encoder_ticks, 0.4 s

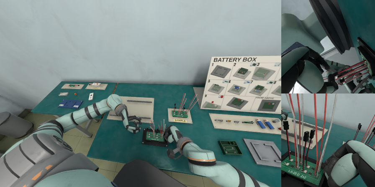R joints 42 34 -66 131 31 -77 109, 342 53 25, -9 54 -83, 96 28 8, 0, tips 18 37 68, 14 42 105, 5 37 63. L joints 7 58 -17 117 -67 88 -8, 308 156 94, 31 -92 -24, 91 36 -21, 6, tips 14 -26 91, 15 -52 92, 5 -37 62. Torso joints 195. Base. Head 29 39. Camera 162 42 532, 55 37 -75, 47 -88 -9
2523,2437,1303,3535,2396,1177,3288,0,18,37,68,14,42,105,5,37,63,2131,2705,1860,3382,1283,3048,1958,6,14,-26,91,15,-52,92,5,-37,62,195,0,0,2048,2372,2492

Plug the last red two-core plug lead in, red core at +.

2523,2436,1302,3529,2395,1180,3287,0,18,38,68,12,53,107,5,37,63,2067,2798,1939,3380,1348,2978,2206,5,14,-27,91,14,-52,91,5,-37,61,195,0,0,2048,2372,2492
